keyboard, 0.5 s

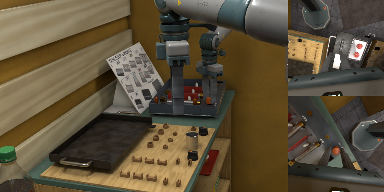R 259 584 1694, 0 100 1, 50 1 -86, 40. L 62 329 908, 0 100 0, 3 0 -100, 28. Base. Camera 1528, -2 31 95, 100 6 0

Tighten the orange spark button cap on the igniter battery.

R> e7 x40
